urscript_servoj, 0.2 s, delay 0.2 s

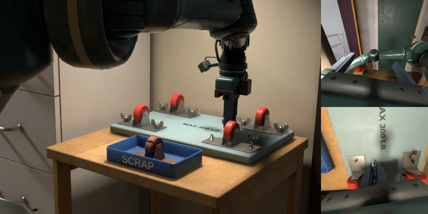R joints 86 27 -109 36 -74 74 -69, 624 -330 61, 0 1 -100, 97 -22 0, 15. L joints 64 9 -30 97 -71 70 -45, 401 -85 470, -26 -96 -7, -93 27 -26, 110. Torso joints 449. Base. Camera -588 -463 398, 94 24 -24, 25 -97 1
servoj([1.4923, 0.4705, -1.9057, 0.6343, -1.2996, 1.2945, -1.2075]) # right
rq_move(221) # right
servoj([1.1161, 0.1490, -0.5221, 1.6885, -1.2365, 1.2199, -0.7786]) # left
rq_move(0) # left
set_torso([0.449])
set_base([0.000, 0.000, 0.0000])

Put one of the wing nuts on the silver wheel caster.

servoj([1.6423, 0.6099, -1.9490, 1.0100, -1.3214, 1.3167, -1.1231]) # right
rq_move(255) # right
servoj([1.1081, 0.1468, -0.5194, 1.6908, -1.2413, 1.2232, -0.7812]) # left
set_torso([0.451])
